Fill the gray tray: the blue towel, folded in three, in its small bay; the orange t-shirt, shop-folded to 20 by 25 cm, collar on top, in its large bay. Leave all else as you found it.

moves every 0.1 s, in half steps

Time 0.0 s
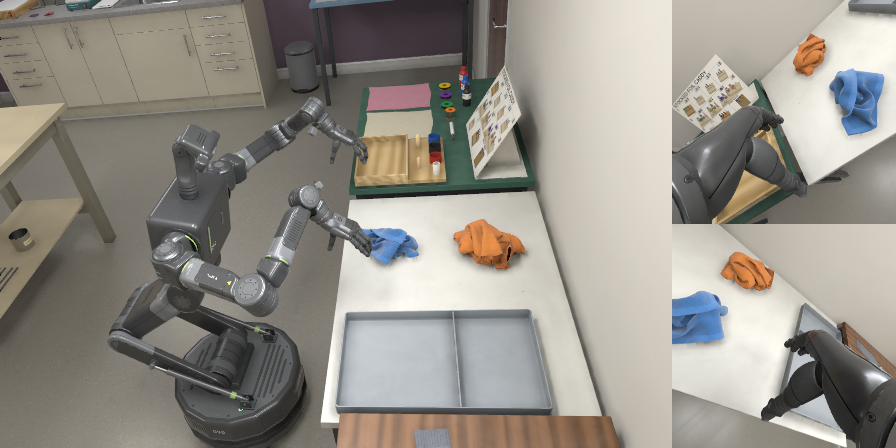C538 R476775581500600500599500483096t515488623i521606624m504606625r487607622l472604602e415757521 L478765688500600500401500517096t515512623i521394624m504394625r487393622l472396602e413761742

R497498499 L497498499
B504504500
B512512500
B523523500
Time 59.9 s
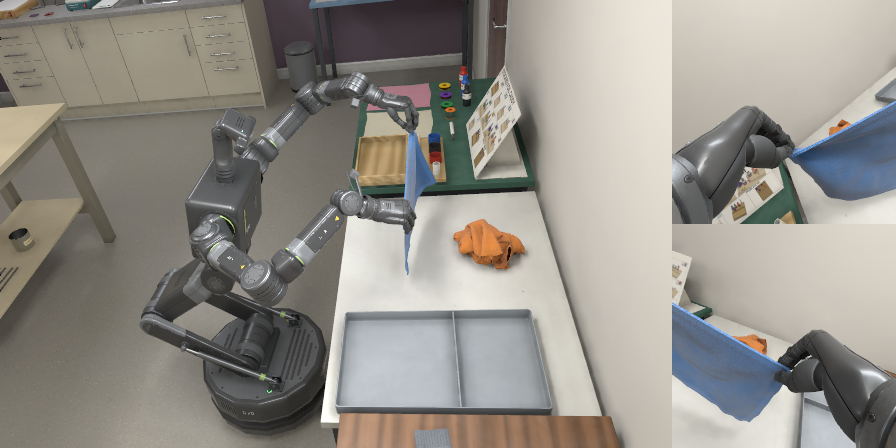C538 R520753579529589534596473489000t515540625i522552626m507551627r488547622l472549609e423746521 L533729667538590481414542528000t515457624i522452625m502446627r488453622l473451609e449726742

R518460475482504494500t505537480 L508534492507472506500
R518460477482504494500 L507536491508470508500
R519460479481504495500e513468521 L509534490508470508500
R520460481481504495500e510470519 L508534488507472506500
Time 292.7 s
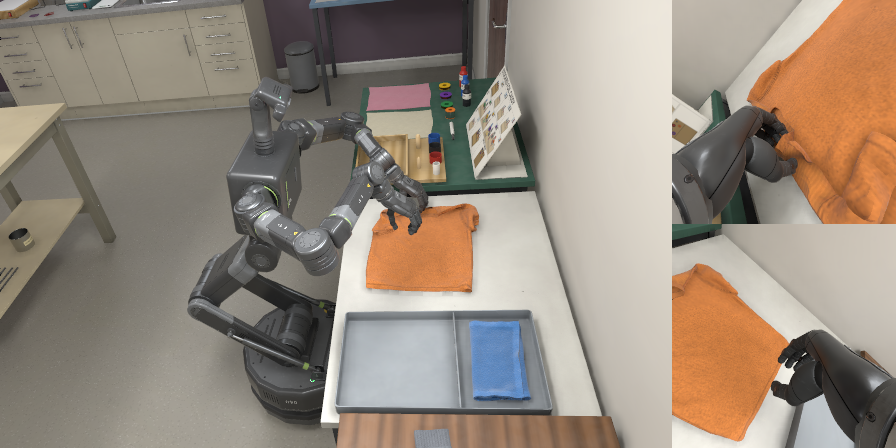C538 R518772597491600501599509492029t515525624i521569626m504569625r488570622l472572609e459732530 L532818677500600500406500534033t515477624i521429625m504430625r488429621l472429609e481770760

Lt500497500i500503500m500505500r500504500l500505500
Lt500496500i500503500m500505500r500504500l500505500
Li500503500m500505500r500504500l500505500
Lt500496500i500503500m500505500r500504500l501505500
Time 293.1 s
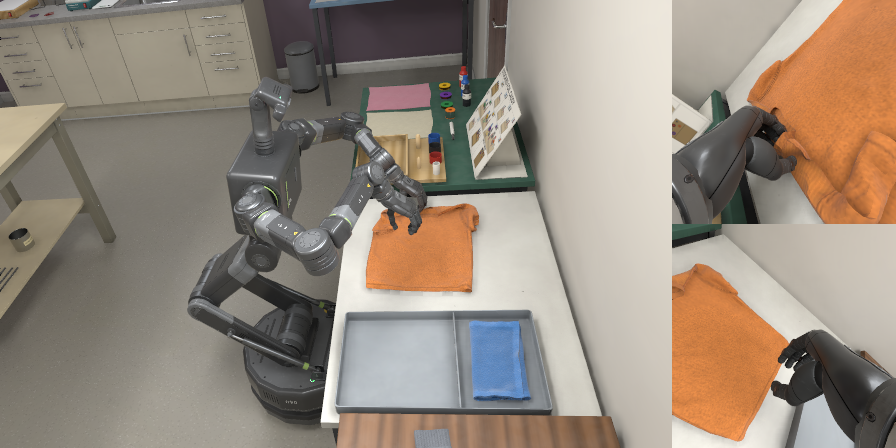C538 R518772597491600501599509492029t515525624i521569626m504569625r488570622l472572609e459732530 L532818677500600500406500534023t515473624i521433625m504437625r488435621l472436609e481770760

Lt500496500i500503500m500505500r500504500l501505500
Lt500496500i500503500m500505500r500504500l500505500
Lt500496500i500503500m500505500r500504500l500504500
Lt499496500i500503500m500505500r500504500l500504500
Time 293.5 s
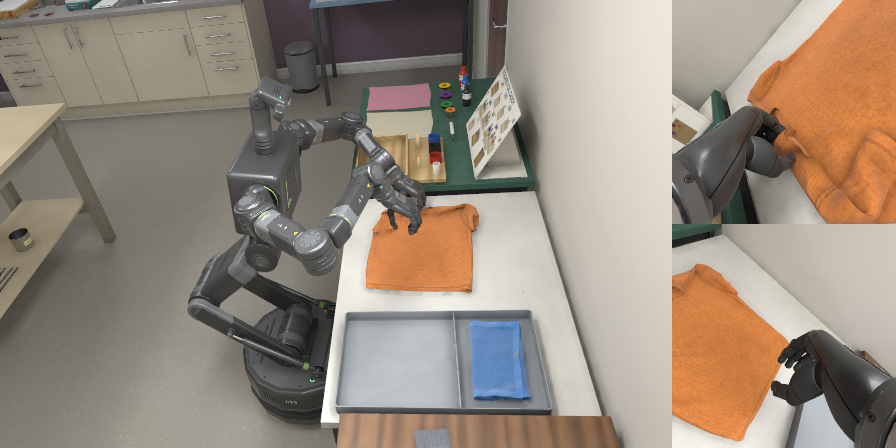C538 R518772597491600501599509492029t515525624i521569626m504569625r488570622l472572609e459732530 L532818677500600500406500534015t516470624i521436625m504442625r488439621l472442609e481770760

Lt499495500i500503501m500505500r500504500l500505500
Lt500495500i500504501m500505500r500504500
Lt500495500i500505500m500506500r500504500l500505500
Lt500494500i500507500m500506500r500504500l500505500
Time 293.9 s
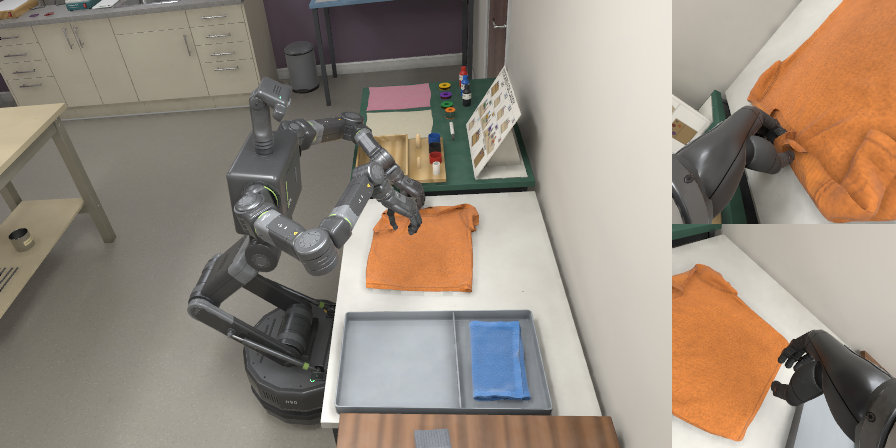C538 R518772597491600501599509492029t515525624i521569626m504569625r488570622l472572609e459732530 L532818677500600500406500534005t515465625i521442626m504448626r488445621l472448609e481770760

Lt500494499i500507499m500506499r500504500
Lt500493500i500507500r500505500
Lt500494499i500507499r500505500
Lt500496499i500507499r500505500
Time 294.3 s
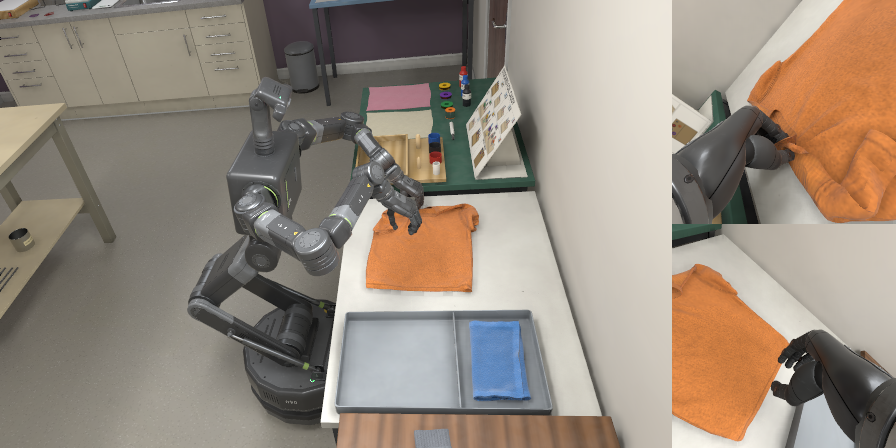C538 R518772597491600501599509492029t515525624i521569626m504569625r488570622l472572609e459732530 L532818677500600500406500534001t515464626i521447626m503449627r487450622l472451609e481770760

Lt501486496i499508497m501506497
Lt503472490i499513495m501510496
Lt505461482i498519491m501513493
Lt505459479i498521490m502514492
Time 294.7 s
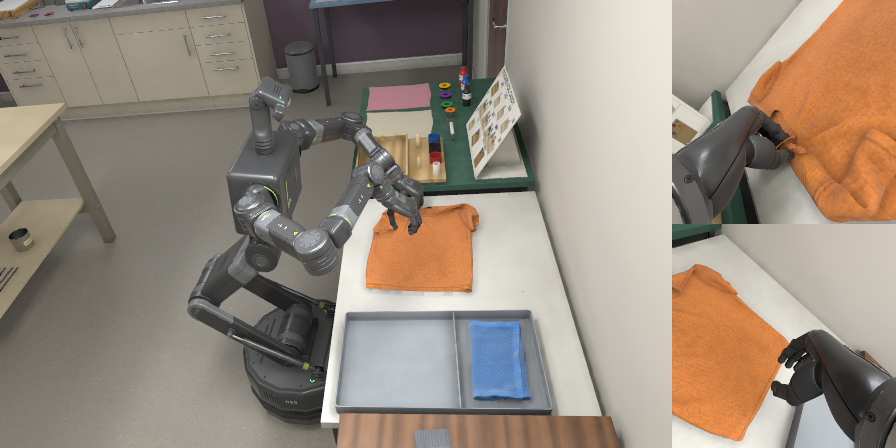C538 R518772597491600501599509492029t515525624i521569626m504569625r488570622l472572609e459732530 L532818677500600500406500534000t515463626i522448626m507449628r487453622l472451609e481770760

hold
Li498521490
hold
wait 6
L499490503
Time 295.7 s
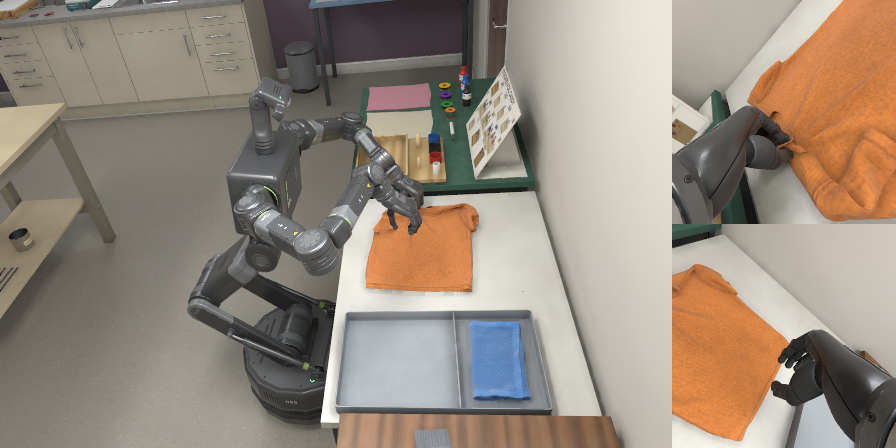C538 R518772597491600501599509492029t515525624i521569626m504569625r488570622l472572609e459732530 L532818677500600500406500534000t514462625i520447626m501450627r487453622l472451609e481770760

L500480504
L499468509
L498464516
L499464524
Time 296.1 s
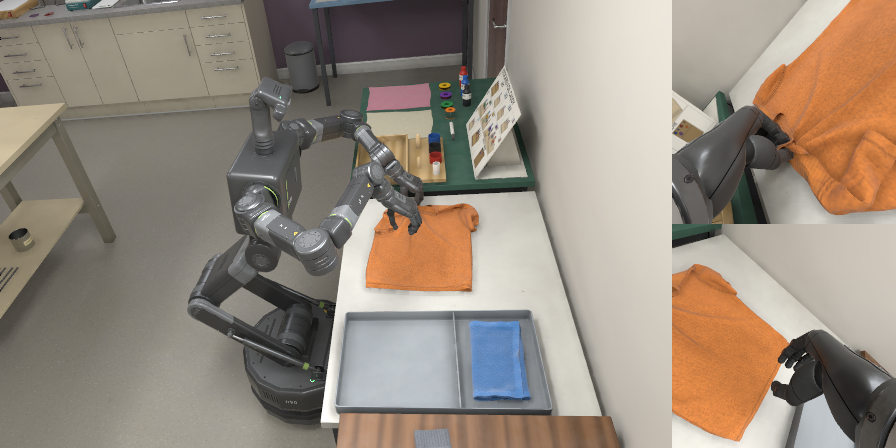C538 R518772597491600501599509492029t515525624i521569626m504569625r488570622l472572609e459732530 L532814679500600500406500534000t514462625i520447626m501450627r487453622l472451609e480767761

L499468529
L498476527
L499484522
L499490513
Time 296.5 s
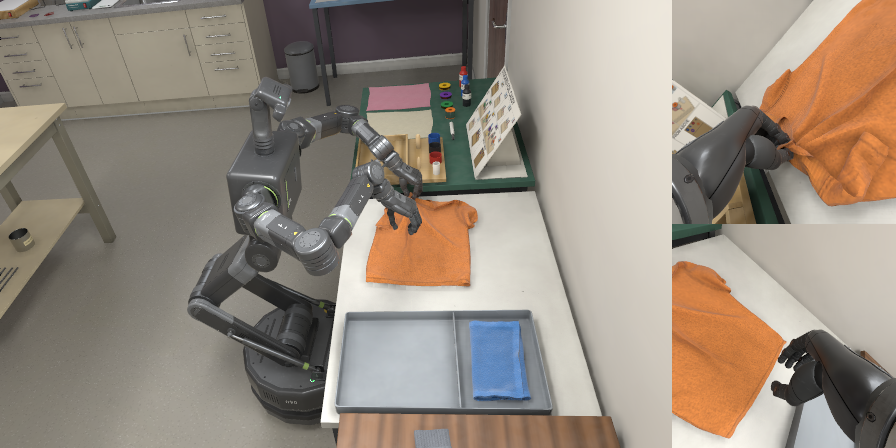C538 R518772597491600501599509492029t515525624i521569626m504569625r488570622l472572609e459732530 L532809684500600500406500534000t514462625i520447626m501450627r487453622l472451609e477764765

hold
hold
hold
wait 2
L498516496
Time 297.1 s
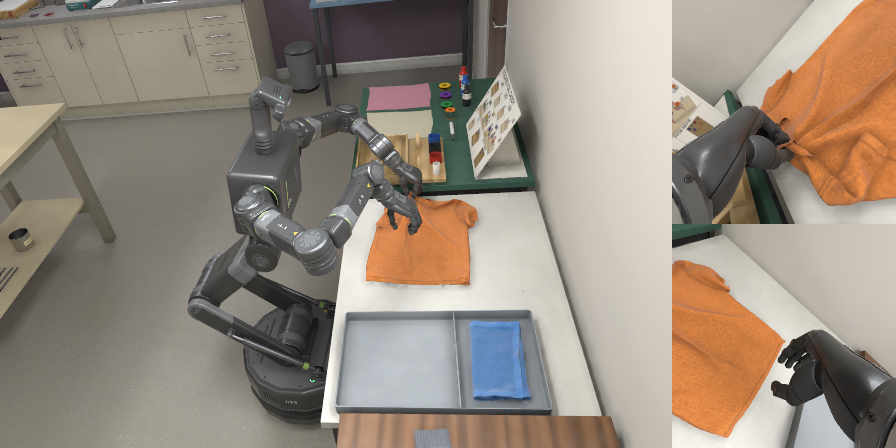C538 R518772597491600501599509492029t515525624i521569626m504569625r488570622l472572609e459732530 L532808685500600500406500534000t514462625i520447626m501450627r487453622l472451609e477763766

L499534494
L499546492e503514492
L499542492
L498524494
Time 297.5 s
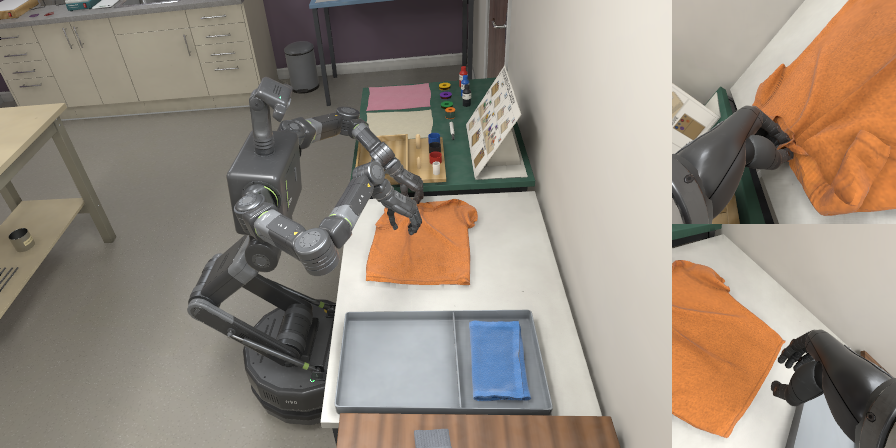C538 R518772597491600501599509492029t515525624i521569626m504569625r488570622l472572609e459732530 L532816683500600500406500534000t514462625i520447626m501450627r487453622l472451609e477766764

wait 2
L498498501
hold
Lt505465482i499519491m504511493r500499500l500499500
Lt503482492i500507496m503502496r499493501l498494501
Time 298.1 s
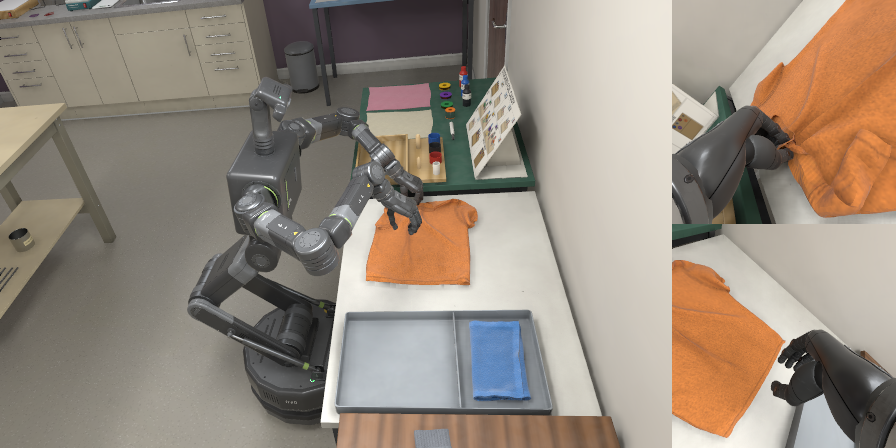C538 R518772597491600501599509492029t515525624i521569626m504569625r488570622l472572609e459732530 L532818683500600500406500534000t514462625i520447626m503449627r487453621l472451609e477767764

Lt501503498i501492499m501491498r499482502l499485501
Lt501512500i500485501m499490498r500487500l500484500
L499496498t500514500i500487499m500486499r501493498l501488500
Li500493499m500491500r501494499l501494499
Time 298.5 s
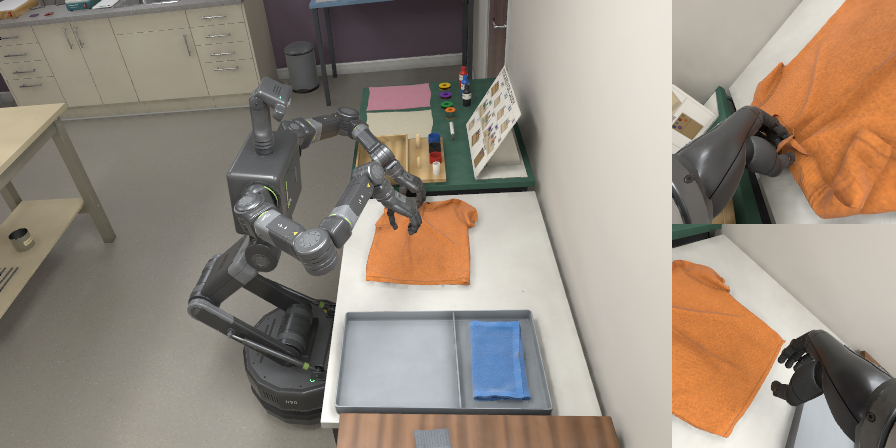C538 R518772597491600501599509492029t515525624i521569626m504569625r488570622l472572609e459732530 L532818683500600500406500534019t515470624i521434626m504438625r487438622l472434610e477767764

Lt500503500i500499499m500496500l501497500
hold
Lr500499500
L498496501i500501500
L498494501
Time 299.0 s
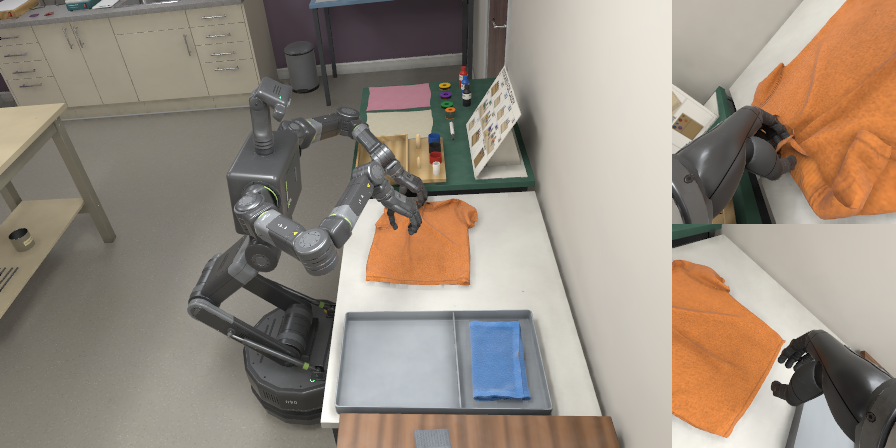C538 R518772597491600501599509492029t515525624i521569626m504569625r488570622l472572609e459732530 L532817683500600500406500534025t515473624i521433625m504433625r488433622l472431610e477767764

L498492501
L497490499
L498490496
L498488496
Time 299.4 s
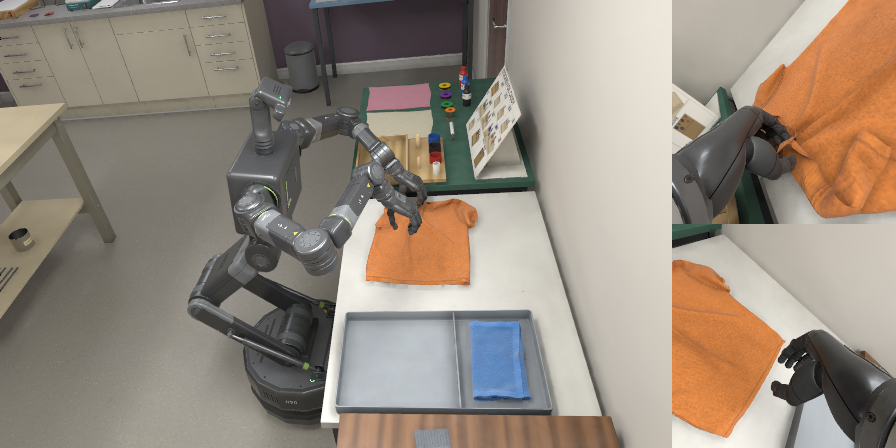C538 R518772597491600501599509492029t515525624i521569626m504569625r488570622l472572609e459732530 L532816683500600500406500534025t515473624i521434625m504433625r488433622l472431610e478766764

L497486497
L497486499
hold
hold
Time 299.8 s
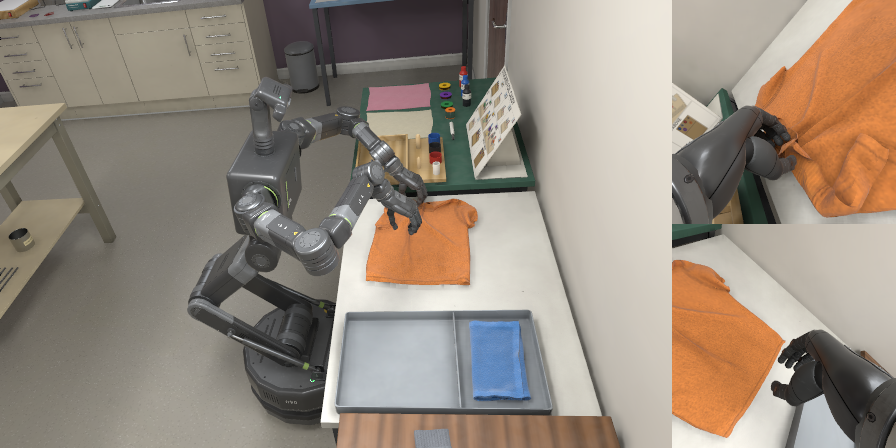C538 R518772597491600501599509492029t515525624i521569626m504569625r488570622l472572609e459732530 L532814683500600500406500534025t515473624i521434625m504433625r488433622l472431610e478766764

hold
L498502494
L498504490
L499506487
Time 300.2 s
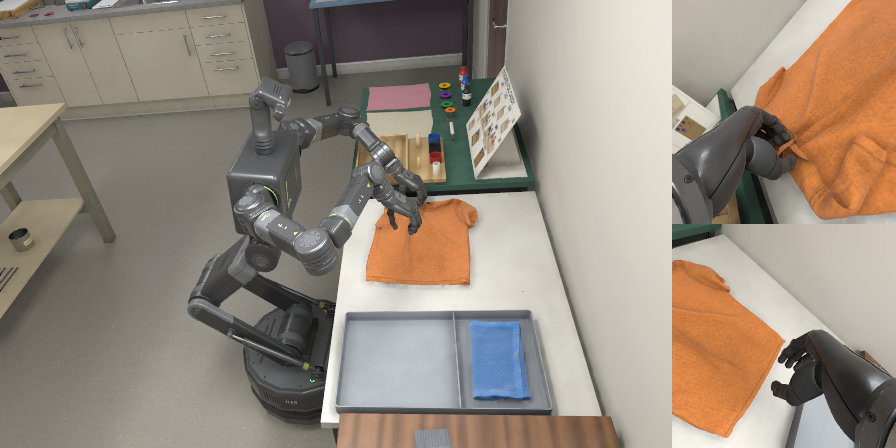C538 R518772597491600501599509492029t515525624i521569626m504569625r488570622l472572609e459732530 L532815681500600500406500534025t515473624i521434625m504433625r488433622l472431610e479766764

L500506489
hold
hold
hold
Lt500497500i500502500m500502500r500503500l500503500
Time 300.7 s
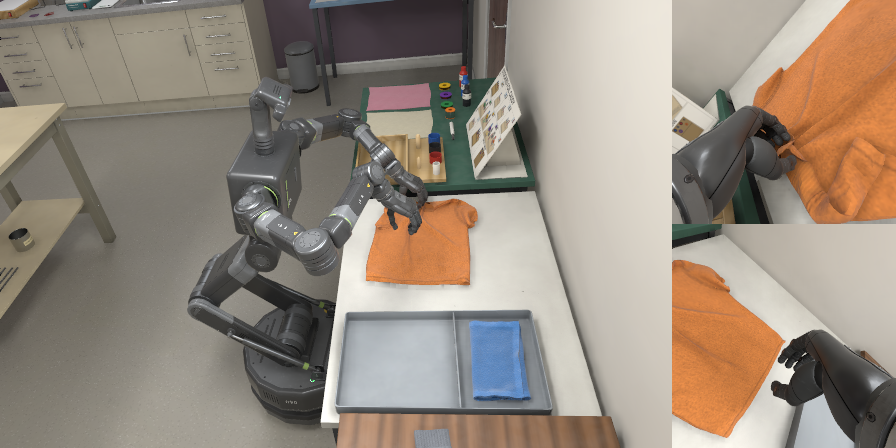C538 R518772597491600501599509492029t515525624i521569626m504569625r488570622l472572609e459732530 L533816680500600500406500534024t515473624i521434625m504434625r488433622l472431610e479767763

Lt500495500i500504500m500504500r500505500l500506500
Lr500505500
Lt500496500i500504500m500504500r500505500l500506500
Lt500496500i500504500m500504500r500505500l500506500
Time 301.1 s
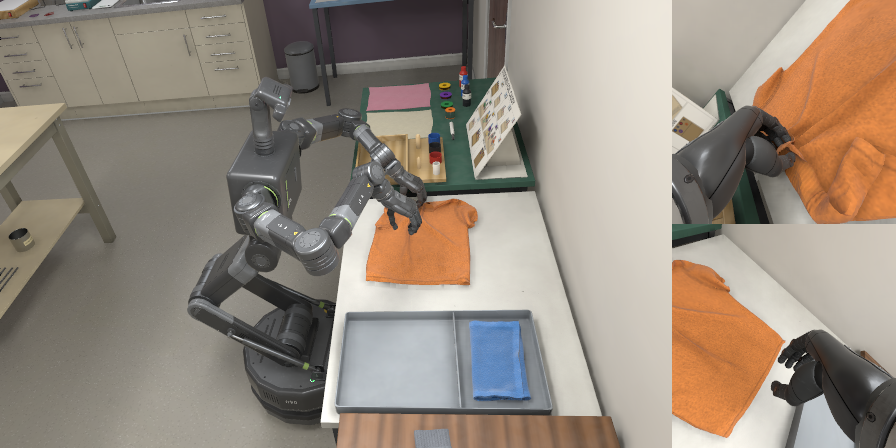C538 R518772597491600501599509492029t515525624i521569626m504569625r488570622l472572609e459732530 L533816680500600500406500534014t515468624i521439625m504438625r488440622l472439610e479767763

Lt500496500i500504500m500504500r500505500l500506500
Lt500496500i500504500m500504500r500505500l500506499
Lt500496500i500504500m500504500r500505500l500506500
Lt500495500i500505500m500504500r500505500l500506500
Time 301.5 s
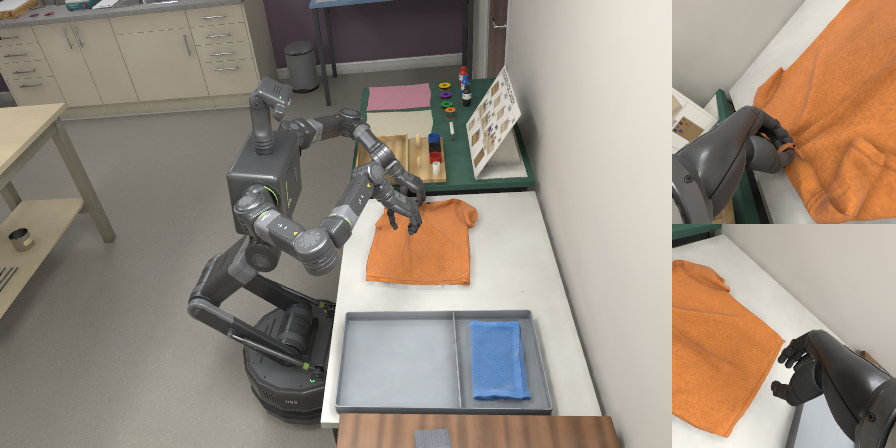C538 R518772597491600501599509492029t515525624i521569626m504569625r488570622l472572609e459732530 L533816680500600500406500534005t515463625i521443625m504443625r488446622l472446610e479767763

Lt500495500i500505500m500504500r500505500l501505500
Lt500495500i500505500m500504500r500505500l501504500
Lt500494500i500506500m500504500r500505500
Lt500493499i500507499m500505500
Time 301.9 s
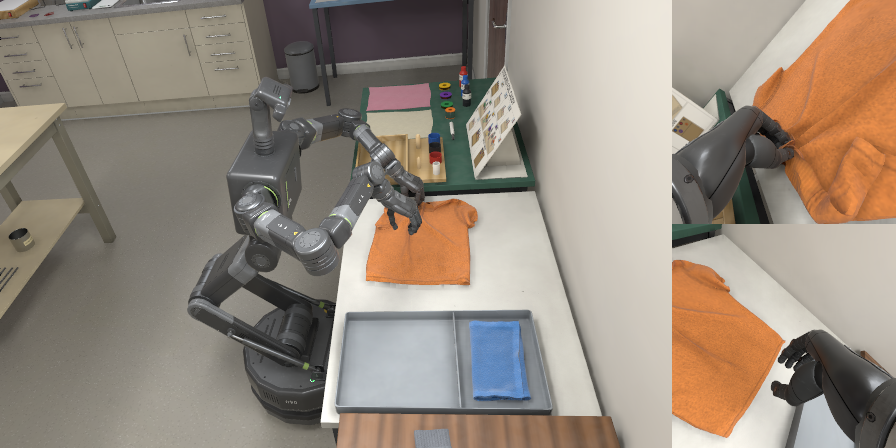C538 R518772597491600501599509492029t515525624i521569626m504569625r488570622l472572609e459732530 L533816680500600500406500534000t515461625i521446626m504447625r488451622l473451610e479767763

Lt500492499i500507498m500505500
Lt500496499i499505499m500503500
Lt501481493i498511496m500504497
Lt503466486i497518492m501509495
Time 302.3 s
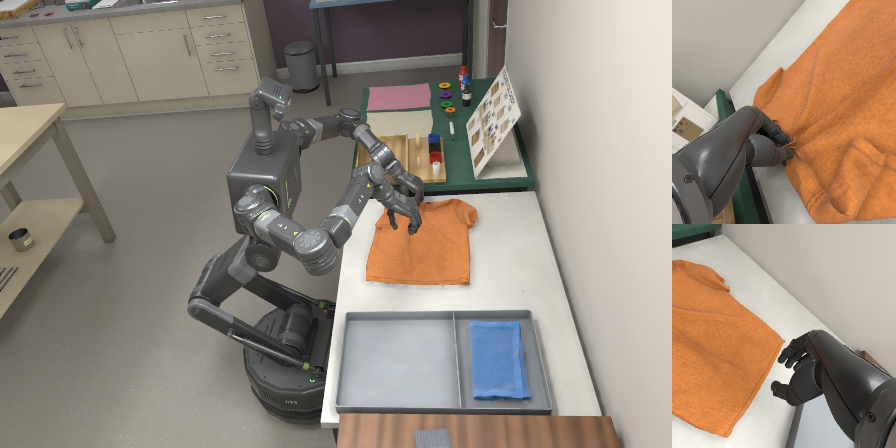C538 R518772597491600501599509492029t515525624i521569626m504569625r488570622l472572609e459732530 L533816680500600500406500534000t514460626i521448626m504450626r488453622l473451610e479767763

Lt505457479i497524488m501511494
hold
Li495523489
Lt507464481
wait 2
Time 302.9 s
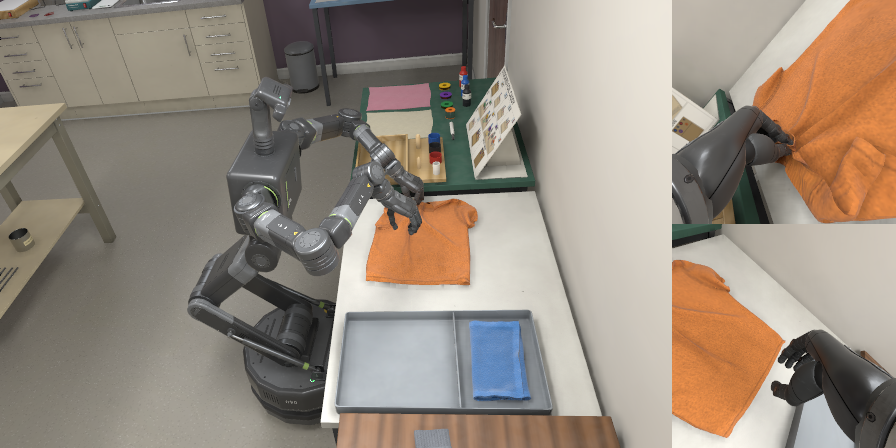C538 R518772597491600501599509492029t515525624i521569626m504569625r488570622l472572609e459732530 L533816680500600500406500534000t512454624i522448626m502450625r488453622l473451610e479767763

hold
L499490503
L499482507
L499474513
L499470518
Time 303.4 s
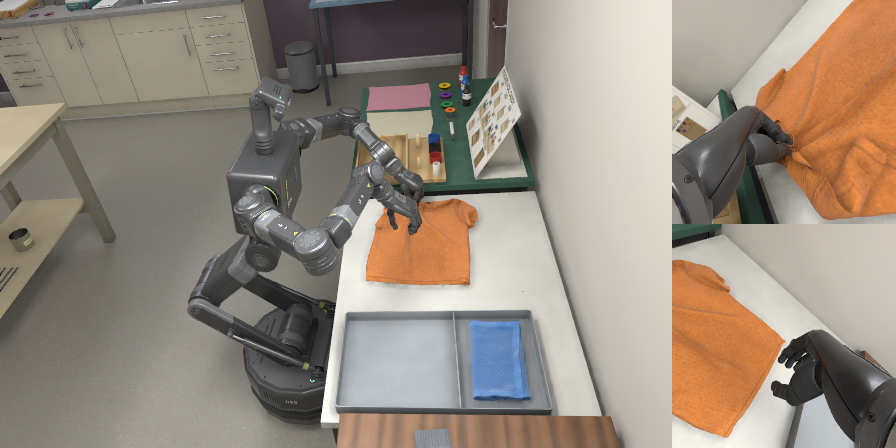C538 R518772597491600501599509492029t515525624i521569626m504569625r488570622l472572609e459732530 L533814681500600500406500534000t512454624i522448626m502450625r488453622l473451610e479766764

L499468524
L501472528
L501480528
L499486522
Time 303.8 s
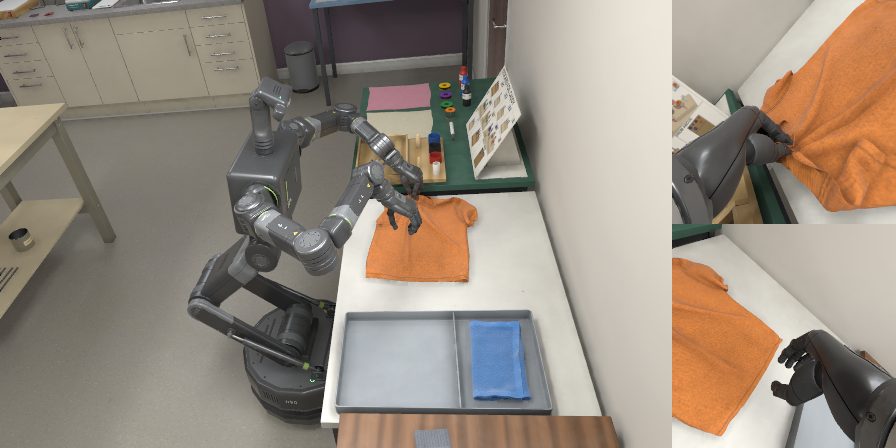C538 R518772597491600501599509492029t515525624i521569626m504569625r488570622l472572609e459732530 L533809686500600500406500534000t512454624i522448626m502450625r488453622l473451610e476762767

L498492512
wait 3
L498498501
hold
Rt500498500i500501499m500502500r500501500l500502500
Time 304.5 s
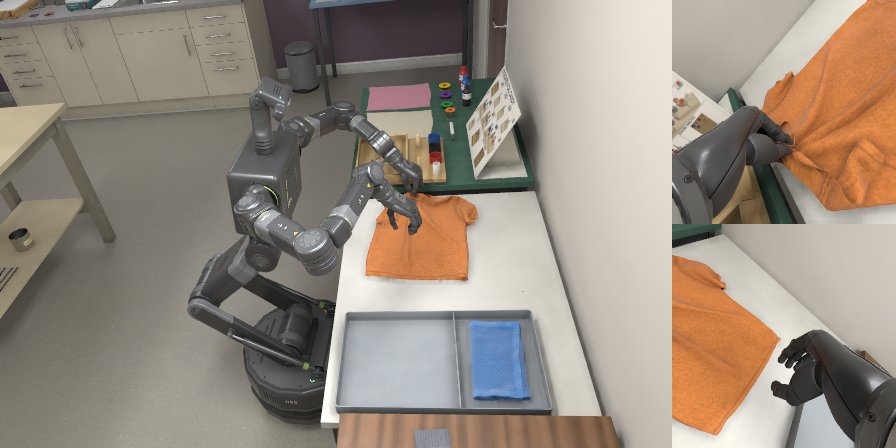C538 R518772597491600501599509492029t515525624i521569626m504569625r488570622l472572609e459732530 L533808689500600500406500534000t512454624i522448626m502450625r488453622l473451610e475761768

R500508500t500492500i500507499m500508500r500507500l500507500 L497500499
R504522498499502498500t500487500i500513499m500513500r500512500l501510500 L498504501500498500500
R508540499500504496500t500484500i500516500m500516500r500514500l500516500 L498510501500496500500
R510552498499506494500t500483500i500517500m500517500r500516500l500514499 L499516503500496500500
